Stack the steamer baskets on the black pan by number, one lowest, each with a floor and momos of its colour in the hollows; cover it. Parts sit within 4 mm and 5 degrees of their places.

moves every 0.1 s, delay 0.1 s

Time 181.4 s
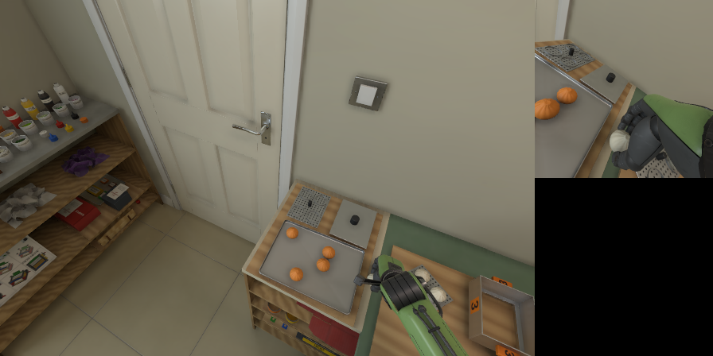C548 R582686318499600500552501586033t515523624i524571625m506572625r490541561e588623226

R549500476500519499500
R545500478500518499500
R539500481500516499500
R528500486500512499500
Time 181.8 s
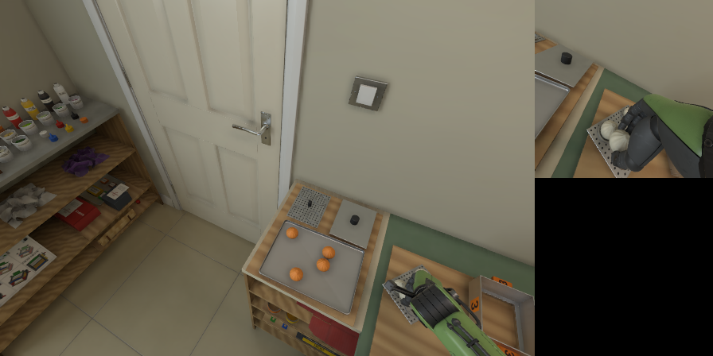C548 R603687308500600500573500568033t516523624i524571625m506571625r490542560e600612223

R518499492500508499500t499504500
R508499497
hold
hold
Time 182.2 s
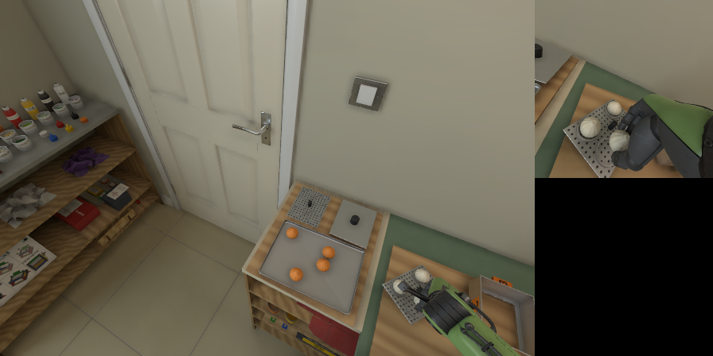C548 R606687306500600501576499564033t515523625i523571625m506571625r490542560e602609223

R500503500500498500500
R500507500499496500500
R500512500499493500500
R500516500500491500500
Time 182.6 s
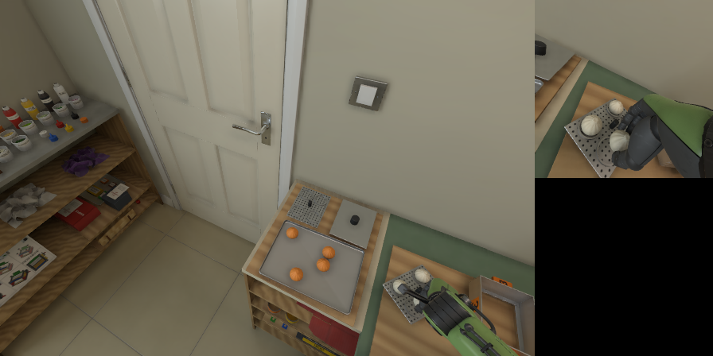C548 R606690306500600500571500570033t515523625i523571625m506571625r490542560e601610223

R500518500500490500500
R499516500500490500500
R499513500501492500500
R500510500501495500500t500503500i500498500
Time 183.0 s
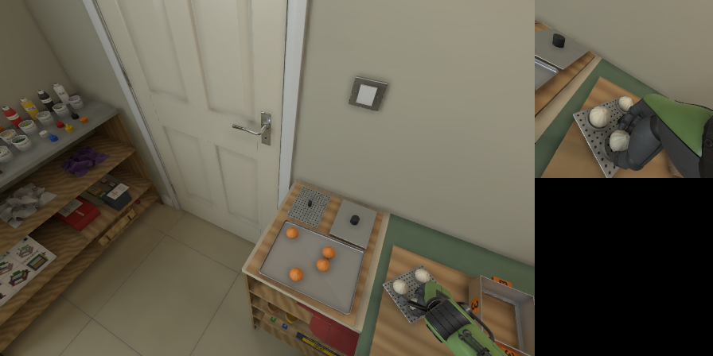C548 R606696306500600500563500578033t515523625i523571625m506571625r490542560e599613222

R500505500500497500500t500501500i500499500m500499500
Rt500499500i500501500m500501500
Rt500498500i500503500m500503500
Rt500497500i500504500m500504500
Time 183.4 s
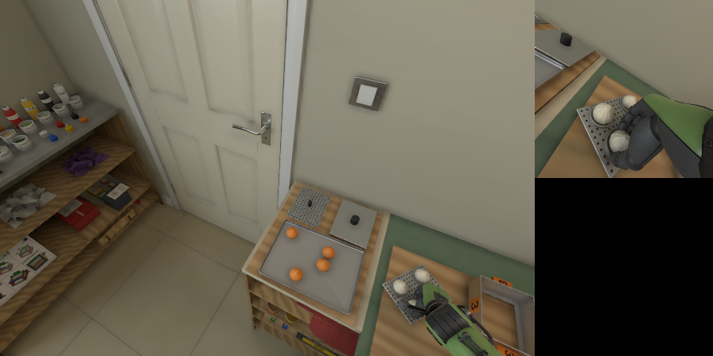C548 R606698306500600500561500580036t515522625i524572625m506573625r490542560e598613222

hold
Rt500498500i500501500m500501500r500499502
Rr500499503
Rr500499504
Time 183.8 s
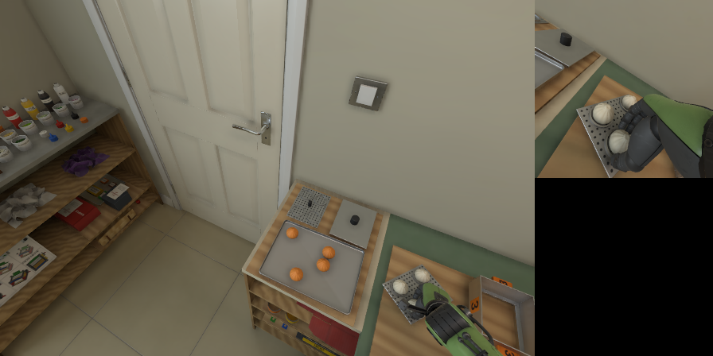C548 R606698306500600500561500579041t515519625i524575625m506575625r490541562e598613222

Rr500500503
Rr500500502
hold
Rr500500501
R500499500
R500497500500502500500
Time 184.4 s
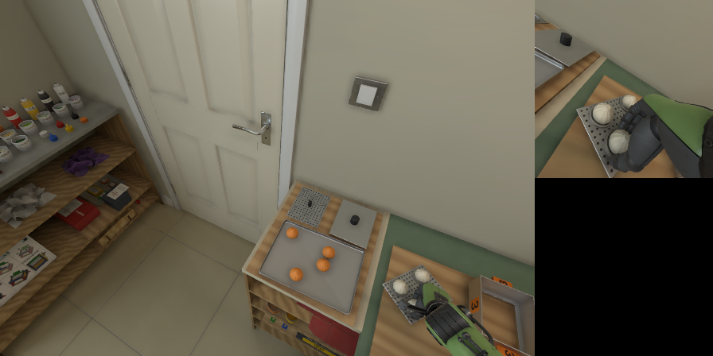C548 R606698306500600500561500579041t515519625i524575625m506575625r490540566e598613222

R500493500500504500500
R500487500500507500500
R500482500500510500500
R499480500500512500500
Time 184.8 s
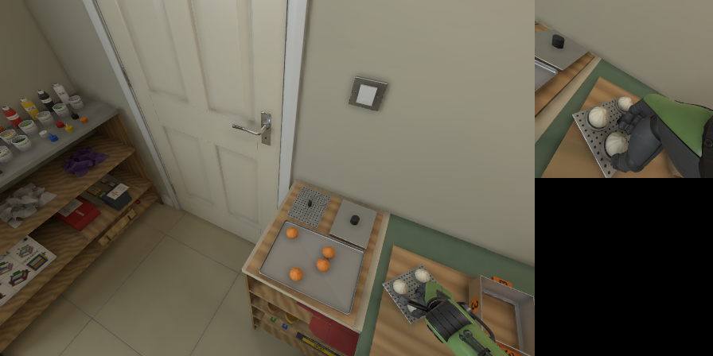C548 R606693306500600500568500573041t515519625i524575625m506575625r490540566e600611222

R499480500500512499500
R499485500500509499500
R500491500501505500500
R500496500501502500500
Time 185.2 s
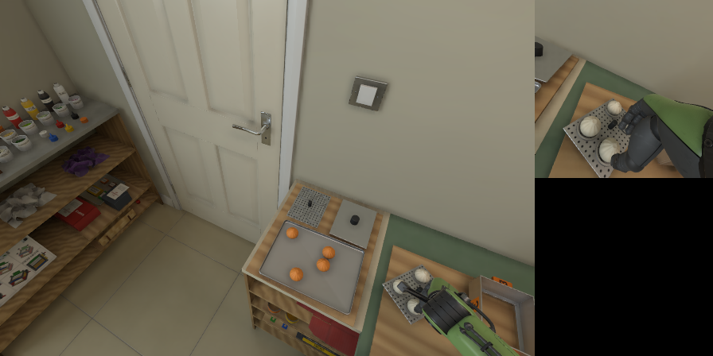C548 R606686306500600500577499564041t515519625i524575625m506575625r490540566e603609223

R500498500500501500500
hold
hold
R503501505500501499500t500506500i500496500m500496500
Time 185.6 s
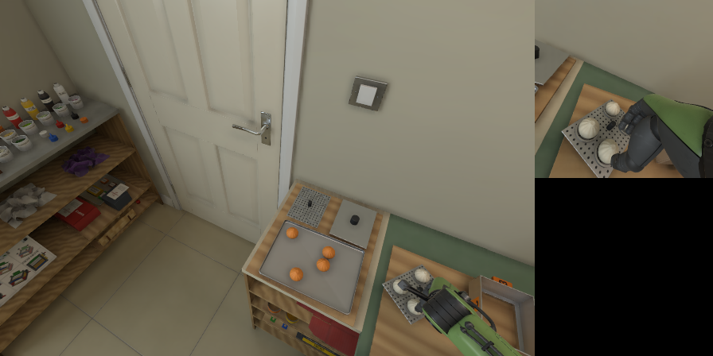C548 R606686306500600501578499563041t515519625i524575625m506575625r490540566e603609223

R507501512i500488500m500488500
R511502520501503498500t500506500
R515503525501504498500t500506500i500494500m500495500
R513505522501504499500t500505500i500498500m500498500
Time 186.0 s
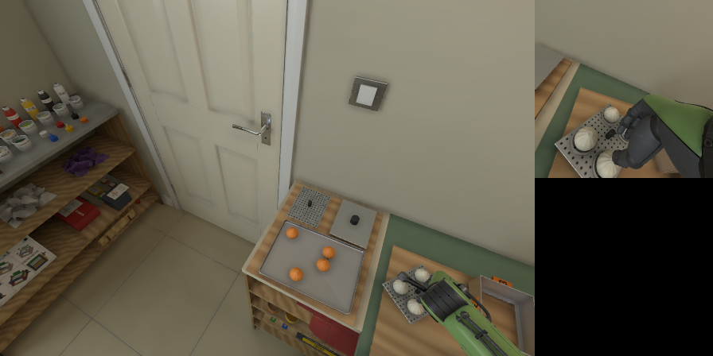C548 R610687314503600501580497560022t515526625i524564626m506564625r490540566e600613229

R508505514500503500500t500504499i500498499m500497499r500500499
R504503506i500499500m500499500r500499500
Rt500501500
Ri500501500r500500501
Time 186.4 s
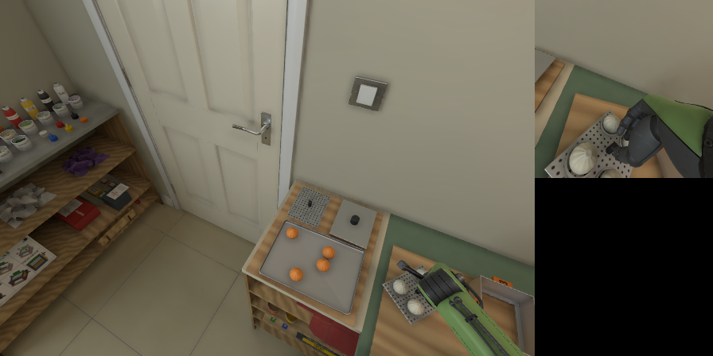C548 R612689317503600501582497558017t515530624i524563626m506563625r490540566e598616232

R500499500500500500500
R500500500
R500505500
R501511500499500501500
R500516501499500502500
